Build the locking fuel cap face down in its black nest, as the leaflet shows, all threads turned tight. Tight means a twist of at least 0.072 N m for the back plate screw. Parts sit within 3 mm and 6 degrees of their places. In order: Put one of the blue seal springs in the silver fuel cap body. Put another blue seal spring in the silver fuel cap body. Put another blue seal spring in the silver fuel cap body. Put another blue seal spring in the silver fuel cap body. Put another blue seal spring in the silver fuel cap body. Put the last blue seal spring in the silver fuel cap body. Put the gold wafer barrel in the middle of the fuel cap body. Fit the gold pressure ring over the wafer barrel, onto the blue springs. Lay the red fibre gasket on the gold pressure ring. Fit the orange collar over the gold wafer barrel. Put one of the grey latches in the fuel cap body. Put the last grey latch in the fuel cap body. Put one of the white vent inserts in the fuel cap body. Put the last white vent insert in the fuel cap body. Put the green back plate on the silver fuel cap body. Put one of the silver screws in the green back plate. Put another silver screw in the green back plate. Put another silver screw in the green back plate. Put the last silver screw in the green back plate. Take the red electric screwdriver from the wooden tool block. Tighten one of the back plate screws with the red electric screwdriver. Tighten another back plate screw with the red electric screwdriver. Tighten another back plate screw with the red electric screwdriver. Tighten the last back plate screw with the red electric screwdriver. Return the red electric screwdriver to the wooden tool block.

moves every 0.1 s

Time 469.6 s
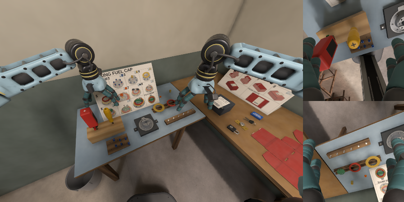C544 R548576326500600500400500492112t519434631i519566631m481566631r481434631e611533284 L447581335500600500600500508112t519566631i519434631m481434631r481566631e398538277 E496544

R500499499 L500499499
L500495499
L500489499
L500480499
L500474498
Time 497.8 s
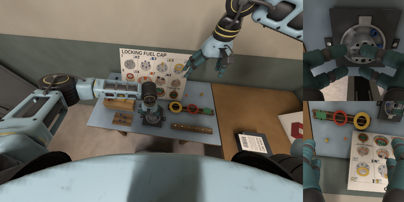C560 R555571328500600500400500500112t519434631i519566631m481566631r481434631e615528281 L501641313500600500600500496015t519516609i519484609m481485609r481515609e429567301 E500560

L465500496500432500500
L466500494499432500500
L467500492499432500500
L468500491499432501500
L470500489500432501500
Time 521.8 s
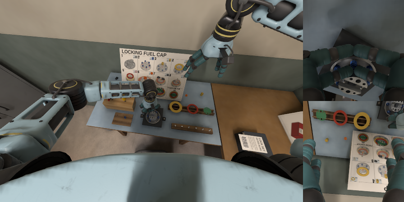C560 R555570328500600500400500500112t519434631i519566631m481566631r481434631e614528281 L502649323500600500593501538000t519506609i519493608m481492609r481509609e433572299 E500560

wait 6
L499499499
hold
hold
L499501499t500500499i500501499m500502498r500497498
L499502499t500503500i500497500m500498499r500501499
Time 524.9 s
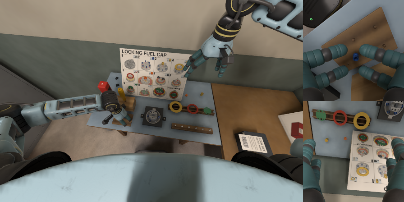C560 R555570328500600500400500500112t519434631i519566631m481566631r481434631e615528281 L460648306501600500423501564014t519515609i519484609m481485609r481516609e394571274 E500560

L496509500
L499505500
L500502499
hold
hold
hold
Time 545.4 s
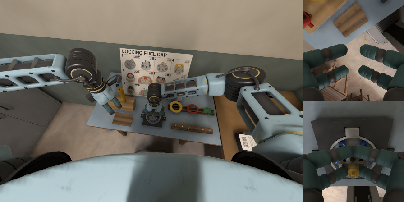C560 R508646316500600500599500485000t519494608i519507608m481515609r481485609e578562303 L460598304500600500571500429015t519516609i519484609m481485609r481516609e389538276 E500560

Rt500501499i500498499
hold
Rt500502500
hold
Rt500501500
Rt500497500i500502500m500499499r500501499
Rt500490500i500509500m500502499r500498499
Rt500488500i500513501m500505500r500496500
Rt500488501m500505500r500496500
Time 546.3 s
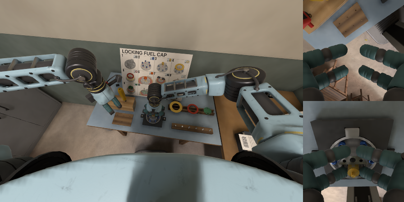C560 R508646316500600500599500485011t519487609i519513609m481517609r481483609e578562303 L460598304500600500571500429015t519516609i519484609m481485609r481516609e389538276 E500560

Rt500493500r500496500
Rt500497500r500498500
hold
R500498499
R500489499
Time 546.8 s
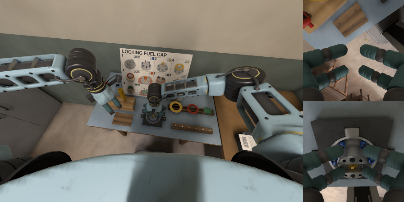C560 R508646316500600500599500485024t519480609i519520610m481520609r481480609e578562303 L460598304500600500571500429015t519516609i519484609m481485609r481516609e389538276 E500560

R500477499
R501463499
R501456499
R501464499
hold
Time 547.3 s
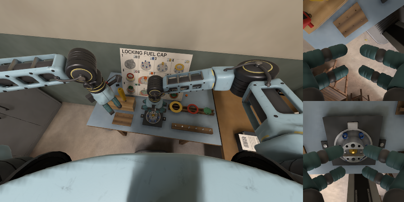C560 R508633316500600500599500485024t519480609i519520610m481520609r481480609e580556304 L460598304500600500571500429015t519516609i519484609m481485609r481516609e389538276 E500560

hold
hold
hold
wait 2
Rt500495507i500505507m500505507r500495507
Rt500481518i500519518m500519518r500481518
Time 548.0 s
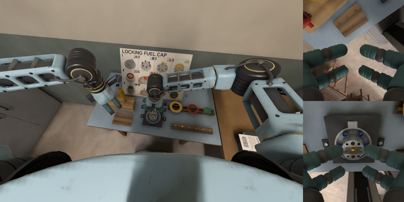C560 R508632316500600500599500485029t519478613i519522612m481522612r481478612e581555304 L460598304500600500571500429015t519516609i519484609m481485609r481516609e389538276 E500560

Rt500466522i500535522m500535522r500464522
Rt500461515i500537516m500537516r500463516
Rt500474506i500531506m500531507r500469507
hold
Rt500495499
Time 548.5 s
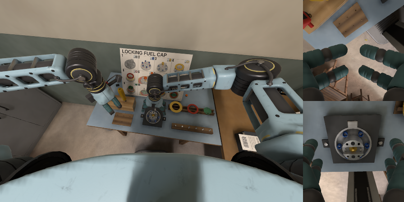C560 R508632316500600500599500485111t519437632i519565631m481565631r481436631e581555304 L460598304500600500571500429015t519516609i519484609m481485609r481516609e389538276 E500560

hold
R503499500500502500500t500503500i500493500m500494500r500506500
R511498503500512500500t500512500i500487500m500488500r500512500
R523497507500525500500
R538496512500541500500t500507500i500497500e532495490
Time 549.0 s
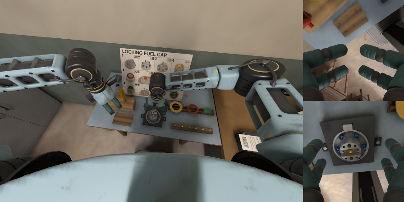C560 R512632317500600500596500471092t519446631i519555631m481555632r481445632e583555304 L460598304500600500571500429015t519516609i519484609m481485609r481516609e389538276 E500560

R550496515500554500500t500503500i500492501m500493501r500507501
R558499518500563500500t500502500i500497500m500497500r500503500
R560504519500567500500t500504500i500492501m500494501r500506501
R559514519500569500500t500511501i500483501m500484501r500516501
R556523517500568499500t500502500i500497500m500498500r500502500
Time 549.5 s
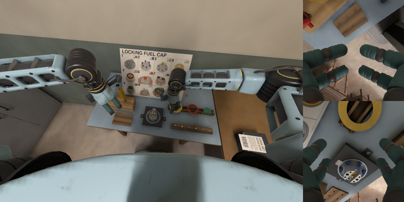C560 R533633324499600500543500410075t519453632i519544632m481545633r481455633e599555297 L460598304500600500571500429015t519516609i519484609m481485609r481516609e389538276 E500560

R548528515500562499500t500497500i500504499m500503499r500496499
R539529512500553499500t500494499
R526525507500536499500e507508493
R514519503r500498499
R506512500
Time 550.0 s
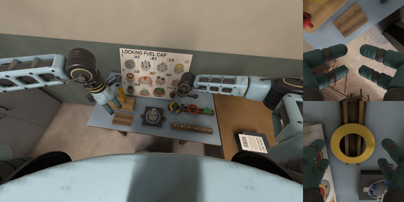C560 R545643328500600500487500401086t519449631i519551631m481551632r481449631e605559291 L460598304500600500571500429015t519516609i519484609m481485609r481516609e389538276 E500560

hold
hold
R500500499
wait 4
R499499499
hold
hold
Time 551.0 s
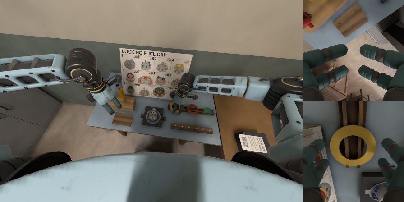C560 R545644328500600500487500401086t519449631i519551631m481551631r481449631e605559291 L460598304500600500571500429015t519516609i519484609m481485609r481516609e389538276 E500560

hold
R500502500
R500505500500501500500
R500509500
R500511499
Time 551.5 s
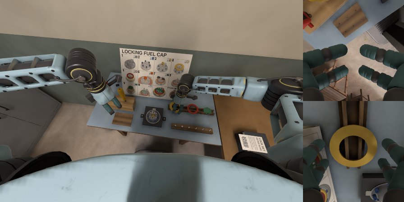C560 R545645329500600500486500401087t519449631i519551631m481551631r481449631e604560292 L460598304500600500571500429015t519516609i519484609m481485609r481516609e389538276 E500560

R500511499
R500510499
R500507499
hold
hold
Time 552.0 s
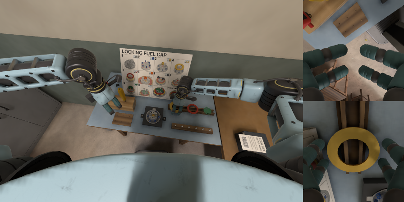C560 R545649328500600500486500401087t519449631i519551631m481551631r481449631e604561292 L460598304500600500571500429015t519516609i519484609m481485609r481516609e389538276 E500560

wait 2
Rt500512500i500488500m500489500r500512500
hold
Rm500489500
Rt500502500i500496500m500496500
Rt500504500i500491500m500493500r500508500
Rt500509499i500485499m500487499r500514499
hold
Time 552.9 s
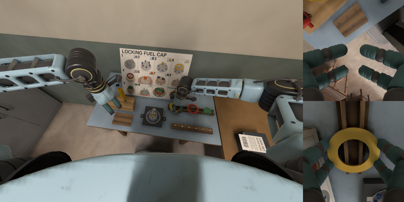C560 R545649328500600500486500401066t519460631i519541631m481540632r481460631e604561292 L460598304500600500571500429015t519516609i519484609m481485609r481516609e389538276 E500560

hold
Rt500507500r500512499
Rt500506500i500488499m500490499r500511499
R500497499r500510499
R500494499i500489499m500491499
R495488497500497500500t500506500
R486482492500493500500m500492500r500510500
R473477486500487500500
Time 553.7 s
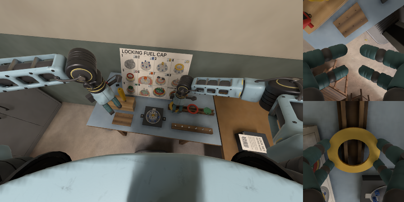C560 R543646328500600500488500401066t519459631i519541631m481540631r481460631e604560292 L460598304500600500571500429015t519516609i519484609m481485609r481516609e389538276 E500560

R460473481500483500500
R451475477500479500500
R445480474500478500500m500490499
R442489472500477500500
R441496471500477501500e455504520
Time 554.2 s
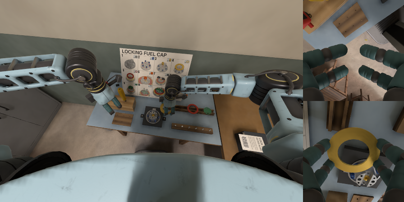C560 R526638320500600500514500401066t519459631i519541631m481540631r481460631e595559298 L460598304500600500571500429015t519516609i519484609m481485609r481516609e389538276 E500560

R444501473500479501500
R451503476500481501500
R463505481500486501500
R478507488
R490508494
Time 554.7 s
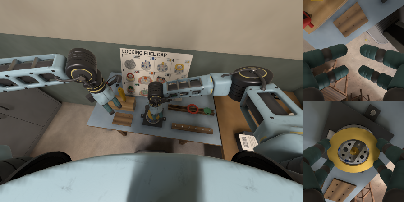C560 R508640312500600500536500407066t519459631i519541631m481540631r481460631e581561303 L460598304500600500571500429015t519516609i519484609m481485609r481516609e389538276 E500560

hold
R500503499500499500500
hold
hold
hold
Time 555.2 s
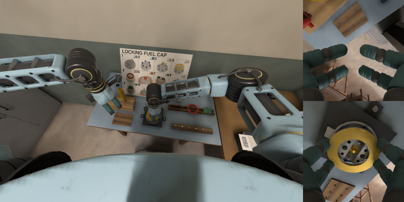C560 R507641311500600500538500407066t519459631i519541631m481540631r481460631e579562303 L460598304500600500571500429015t519516609i519484609m481485609r481516609e389538276 E500560

hold
Rt499507500i501488500r501511499
hold
R502499499
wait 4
R500501499
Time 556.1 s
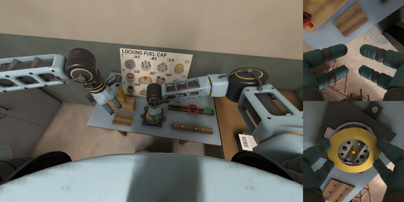C560 R508641311500600500538500407066t518459631i519541632m481540631r481460631e580562303 L460598304500600500571500429015t519516609i519484609m481485609r481516609e389538276 E500560

R499502498
R499503498
R500504498
R500504499
R501504499
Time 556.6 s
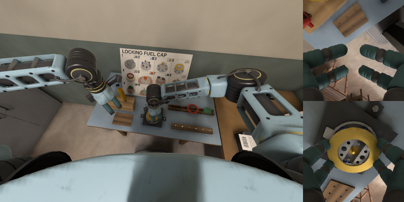C560 R507642311500600500538500407066t518459631i519541632m481540631r481460631e579563303 L460598304500600500571500429015t519516609i519484609m481485609r481516609e389538276 E500560

hold
hold
hold
hold
R500502499
R500505499
